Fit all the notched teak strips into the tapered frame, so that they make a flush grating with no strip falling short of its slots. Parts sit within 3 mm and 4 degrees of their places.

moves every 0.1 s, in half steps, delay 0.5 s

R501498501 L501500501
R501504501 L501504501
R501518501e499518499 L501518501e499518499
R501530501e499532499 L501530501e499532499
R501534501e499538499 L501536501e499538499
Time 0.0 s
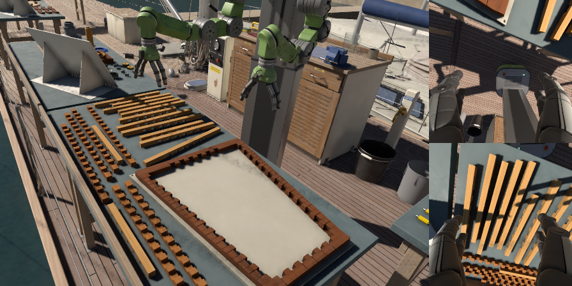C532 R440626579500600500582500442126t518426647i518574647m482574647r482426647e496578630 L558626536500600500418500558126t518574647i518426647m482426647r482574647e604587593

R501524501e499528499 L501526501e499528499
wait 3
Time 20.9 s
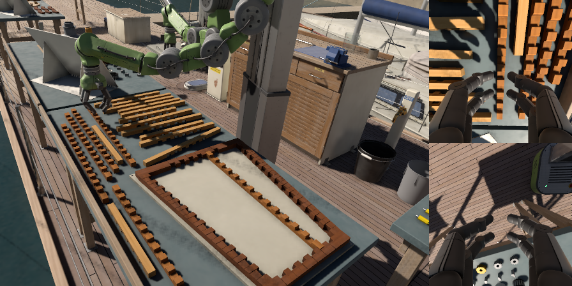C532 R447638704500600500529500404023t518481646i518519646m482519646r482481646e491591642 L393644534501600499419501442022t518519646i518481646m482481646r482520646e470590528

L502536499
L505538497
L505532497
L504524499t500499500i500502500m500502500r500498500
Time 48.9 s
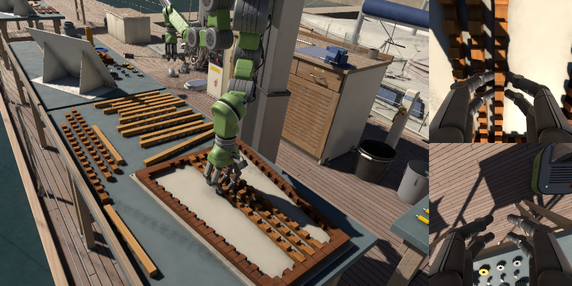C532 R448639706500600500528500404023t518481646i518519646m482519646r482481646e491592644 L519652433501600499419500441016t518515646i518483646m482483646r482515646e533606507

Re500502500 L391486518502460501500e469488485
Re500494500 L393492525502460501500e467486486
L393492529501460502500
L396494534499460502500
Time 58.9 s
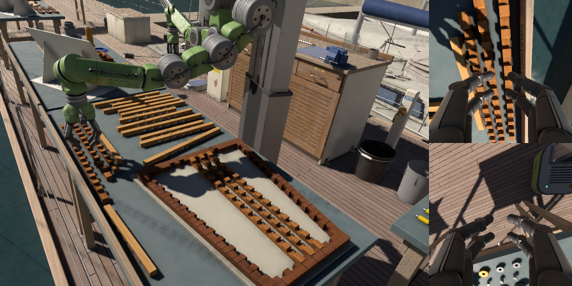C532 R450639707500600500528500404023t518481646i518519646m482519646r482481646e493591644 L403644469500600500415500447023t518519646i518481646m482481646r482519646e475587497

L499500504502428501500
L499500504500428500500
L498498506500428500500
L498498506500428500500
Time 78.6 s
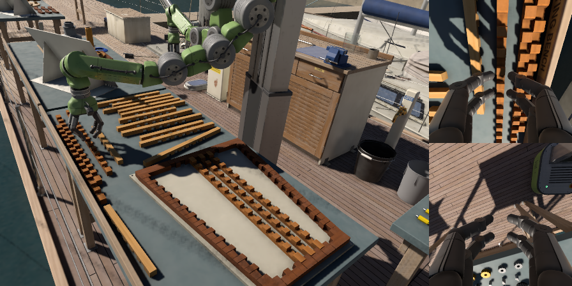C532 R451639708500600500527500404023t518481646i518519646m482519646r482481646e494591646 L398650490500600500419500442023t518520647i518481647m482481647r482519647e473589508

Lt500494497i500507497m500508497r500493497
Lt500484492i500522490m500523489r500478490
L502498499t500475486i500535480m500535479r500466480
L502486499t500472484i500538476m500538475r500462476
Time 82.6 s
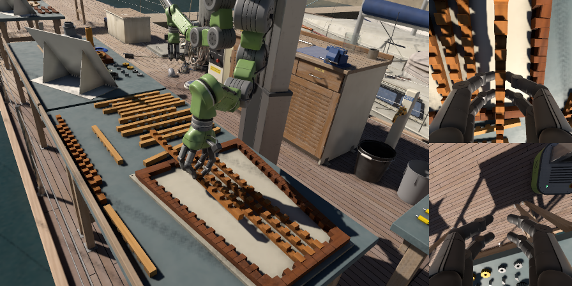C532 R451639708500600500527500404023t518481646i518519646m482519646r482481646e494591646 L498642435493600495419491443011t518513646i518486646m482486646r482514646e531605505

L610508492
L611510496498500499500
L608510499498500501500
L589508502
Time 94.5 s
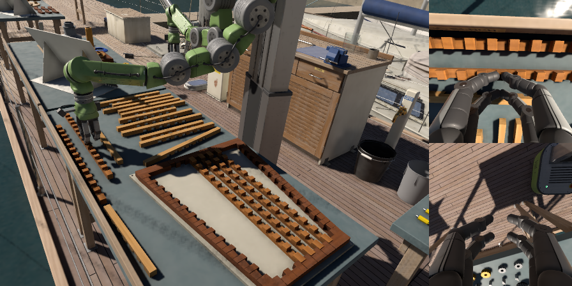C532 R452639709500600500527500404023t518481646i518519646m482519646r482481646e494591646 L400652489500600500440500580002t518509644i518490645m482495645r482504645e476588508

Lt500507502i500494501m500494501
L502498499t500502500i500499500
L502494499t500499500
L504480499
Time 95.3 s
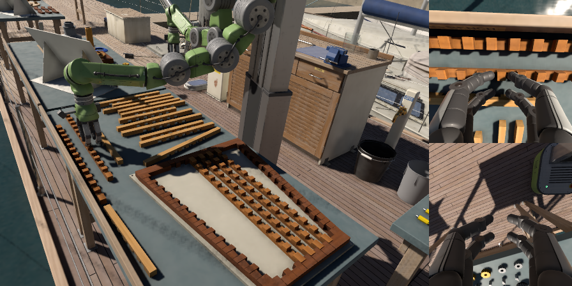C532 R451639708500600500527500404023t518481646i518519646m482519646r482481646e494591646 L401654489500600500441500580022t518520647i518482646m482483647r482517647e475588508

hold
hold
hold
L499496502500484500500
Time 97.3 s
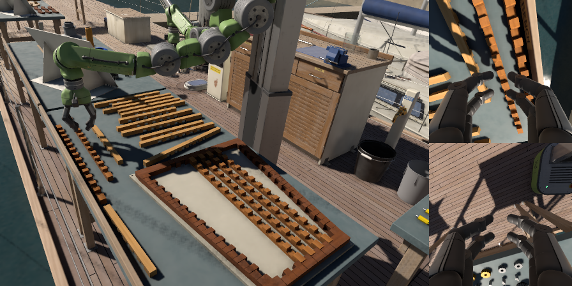C532 R451639708500600500527500404023t518481646i518519646m482519646r482481646e494591646 L391643496501600500407501464023t518519647i518480646m482481647r482519647e467581510

hold
hold
hold
hold
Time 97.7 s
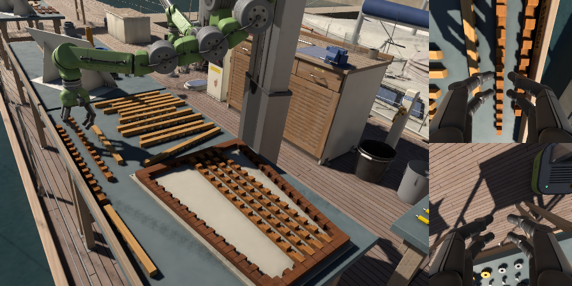C532 R451639708500600500527500404023t518481646i518519646m482519646r482481646e494591646 L389644498501600500419500441023t518519647i518480646m482481647r482519647e465580511

L504496499
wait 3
L515512483
L525524470
L531536465
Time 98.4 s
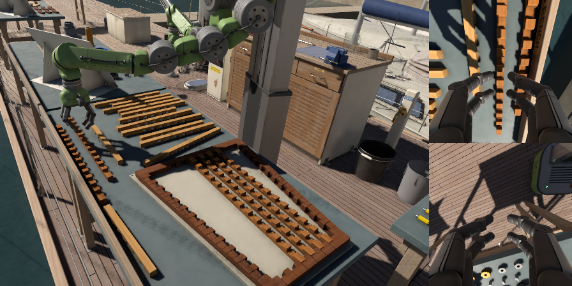C532 R451639708500600500527500404023t518481646i518519646m482519646r482481646e494591646 L389644498500600500419500441023t518519647i518480646m482481647r482519647e465580511

L528540468
L518536480
L508528494t500497500i500502500m500503500r500497500
L502516499t500495500i500504500m500505500r500495500
Lt500495500i500504500m500505500r500495500
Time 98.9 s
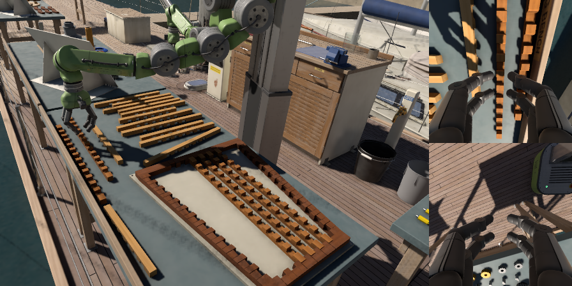C532 R451639709500600500527500404023t518481646i518519646m482519646r482481646e494591646 L391647495501600500419500441023t518519647i518480646m482481647r482519647e467582510

L502500499t500495500i500504500m500505500r500494500
L504500499t500499500i500505500m500500499r500499500
Lt500490496i500514495m500515494r500485494
L504498499t500480490i500528486m500529485r500471485
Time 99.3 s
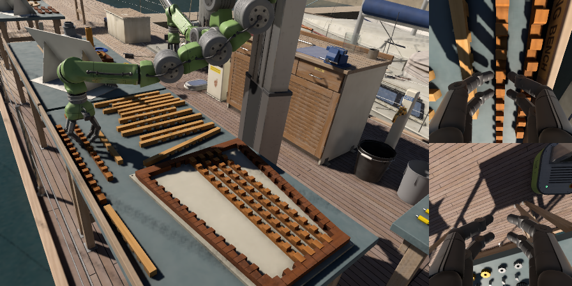C532 R451639708500600500527500404023t518481646i518519646m482519646r482481646e494591646 L395653490500600500419500441023t518519647i518480646m482481647r482519647e470586508

L502488499t500472484i500537476m500539476r500461475
L502474501m500538477
L502460501i500536478m500537477r500463476
L504454499
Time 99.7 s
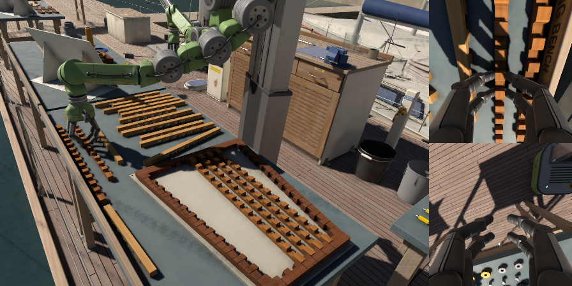C532 R451639708500600500527500404023t518481646i518519646m482519646r482481646e494591646 L395655490500600500419500441015t518515647i518484647m482484647r482515647e470586508

L502458499502498501500
L502468499
L502482499500500500500
hold
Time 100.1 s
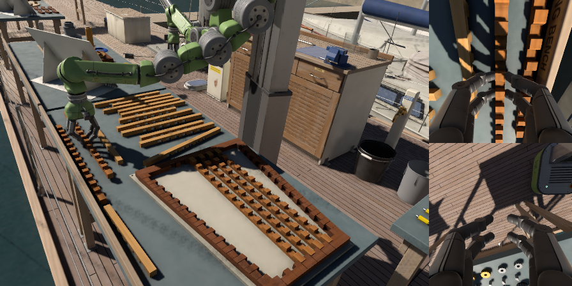C532 R451639708500600500527500404023t518481646i518519646m482519646r482481646e494591646 L395652491500600500419500441011t518513646i518486646m482486646r482513646e470586508

hold
L523496484
L546494469
L572492452499500502500
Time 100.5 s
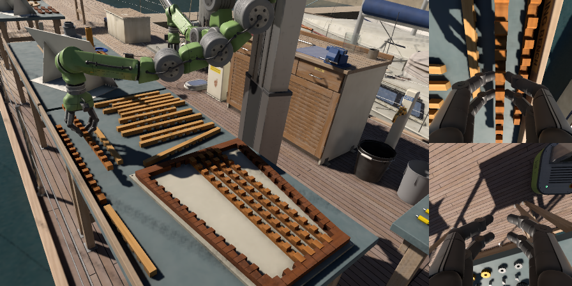C532 R451639708500600500527500404023t518481646i518519646m482519646r482481646e494591646 L395645491500600500420500440011t518513646i518486646m482486646r482513646e470585508

L587488442
L595488437498500501500
L593490437498500501500
L593494437498500501500
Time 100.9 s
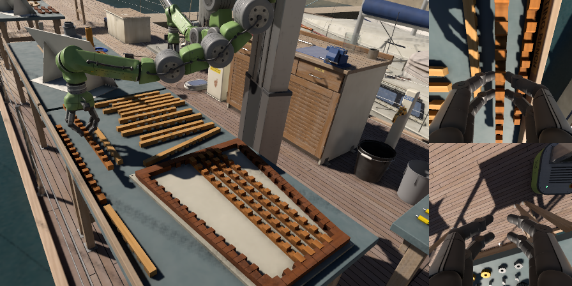C532 R451639709500600500527500404023t518481646i518519646m482519646r482481646e494591646 L396644490500600500419500441011t518513646i518486646m482486646r482513646e471586508

L593496435
L595496437498500499500
L595498437498502501500
L597498438
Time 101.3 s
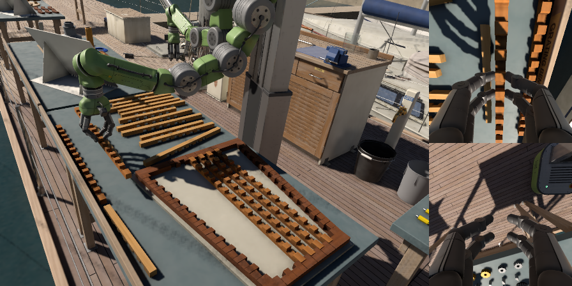C532 R451639708500600500527500404023t518481646i518519646m482519646r482481646e494591646 L414642477498600499419497441011t518513646i518486646m482486646r482513646e484596505

L597498438498500499500
L596498440498500499500
L596502440498500501500
L595502442498500501500
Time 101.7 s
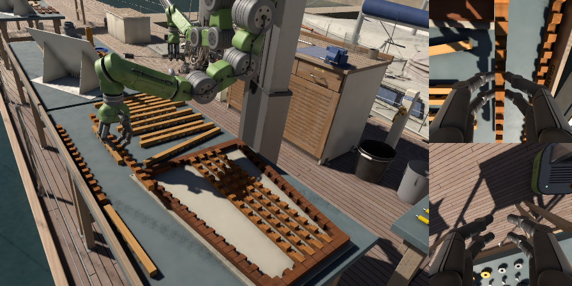C532 R451639708500600500527500404023t518481646i518519646m482519646r482481646e494591646 L433641464496600497419495441011t518513646i518486646m482486646r482513646e498601502

L597502444498500501500
L597500444
L597502444498500501500
L597502444
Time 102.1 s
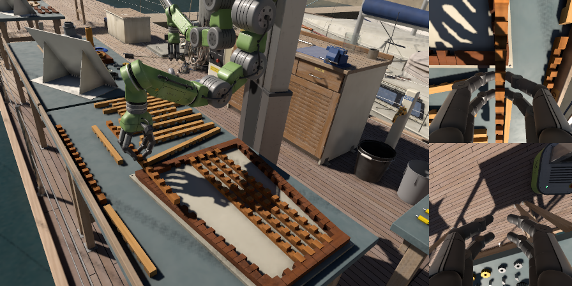C532 R451639708500600500527500404023t518481646i518519646m482519646r482481646e494591646 L453641452495600496419494442011t518513646i518486646m482486646r482513646e510604501

L598504447498500501500
L598504447
L598506447496500501500
L598506449
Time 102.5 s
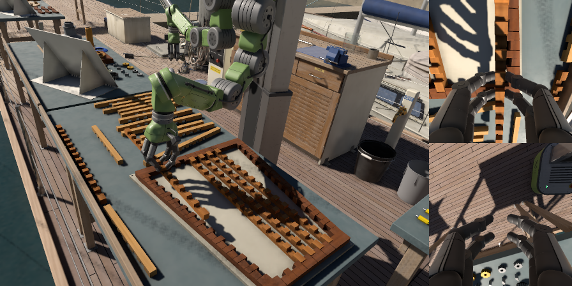C532 R451639708500600500527500404023t518481646i518519646m482519646r482481646e494591646 L470642441493600495419492442011t518513646i518486646m482486646r482513646e520605501

L599508451498500501500
L597510451498500501500
L595510450
L578510460498500499500
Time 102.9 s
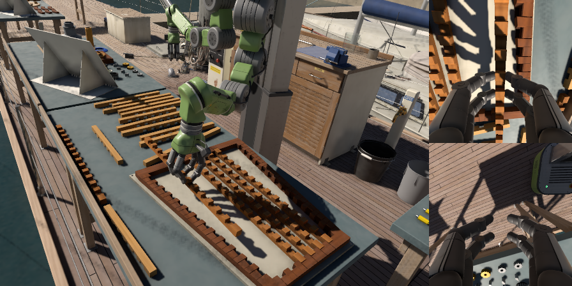C532 R451639708500600500527500404023t518481646i518519646m482519646r482481646e494591646 L490642430491599494419490442011t518513646i518486646m482486646r482513646e527606499

L558506471
L531504486498500499500
hold
L502498501
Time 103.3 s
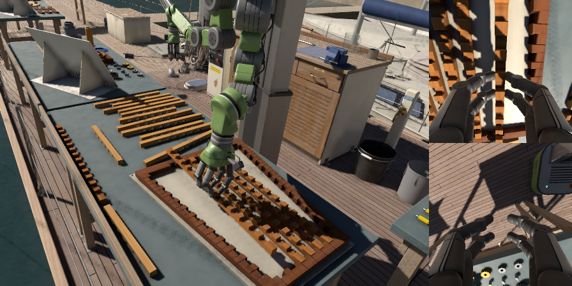C532 R451639708500600500527500404023t518481646i518519646m482519646r482481646e494591646 L513645418490599492419487442011t518513646i518486646m482486646r482513646e533606495

hold
hold
hold
L499500502
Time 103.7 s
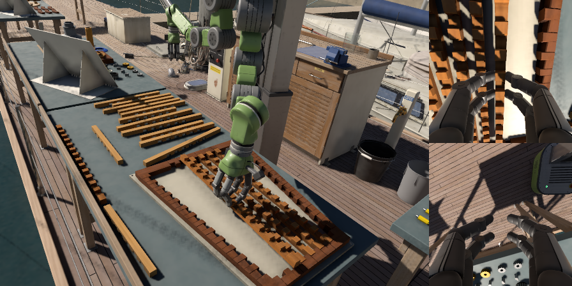C532 R452639708500600500527500404023t518481646i518519646m482519646r482481646e494591646 L523646412490599492419487442011t518513646i518486646m482486646r482513646e536605491

hold
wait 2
L499500502
L499506502
L499510502
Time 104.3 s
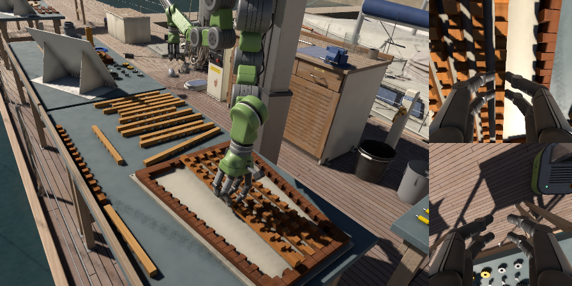C532 R451639708500600500527500404023t518481646i518519646m482519646r482481646e494591646 L523646412490599491419487442011t518513646i518486646m482486646r482513646e536605492

L500510500
L500508500499500502500
L499506504
L498504508
L498504508502500501500
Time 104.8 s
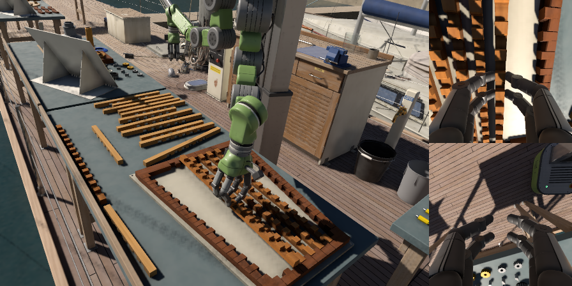C532 R451639708500600500527500404023t518481646i518519646m482519646r482481646e494591646 L523647413490599491419487442011t518513646i518486646m482486646r482513646e536606492

L501504504
L503506505502500499500t500475486i500537477m500537478r500464477
L505508505503500497500
L501510502507500491500
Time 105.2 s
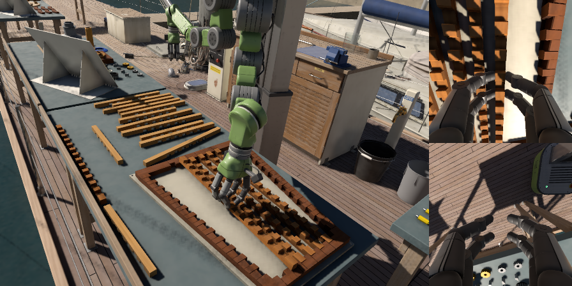C532 R451639708500600500527500404023t518481646i518519646m482519646r482481646e494591646 L522649413489599491419486442011t518513646i518486646m482486646r482513646e536606493

L500510500510500486500
L497508497510500486500
L497510497510500488500
hold
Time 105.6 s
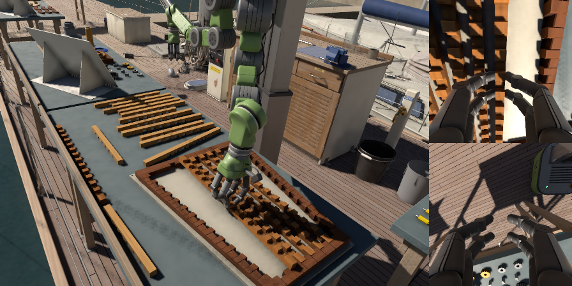C532 R451639708500600500527500404023t518481646i518519646m482519646r482481646e494591646 L522649414490599492419487442011t518513646i518486646m482486646r482513646e536607493

hold
hold
hold
L502500501t500486494i500520491m500520491r500480491
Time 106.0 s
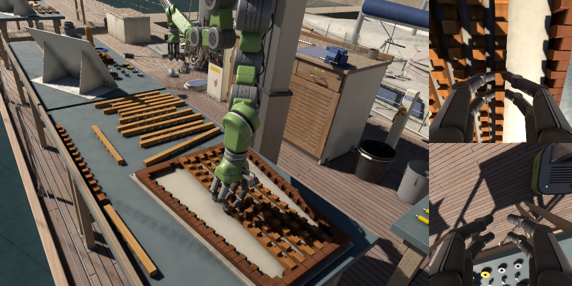C532 R451639708500600500527500404023t518481646i518519646m482519646r482481646e494591646 L522651414496600497419495442011t518513646i518486646m482486646r482513646e534605489

L500502500t500501500i500501500m500501500r500499500
L500500500i500499500m500499500r500501500
L498498499t500501500i500499500m500499500r500501500
L498496499t500502500i500499500m500499500r500501500
L498492499t500503500i500498500m500498500r500502500
L493472502500504500500i500499499m500499499
